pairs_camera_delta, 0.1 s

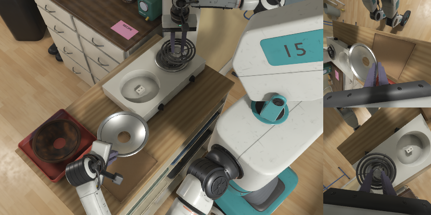R 67 -249 1165, 0 51 86, -100 4 -2, 29. L -169 167 960, 15 1 99, -24 97 3, 8. Base. Camera 1043, 0 -51 -86

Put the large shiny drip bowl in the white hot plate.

R: position x=+0 y=+0 z=-1 grip=-29 | L: position x=+10 y=-44 z=+24 rotation rx=+0.8 ry=+0.1 rz=+0.0 grip=-8 | base forward=+0 left=+0 turn_left=+0.0
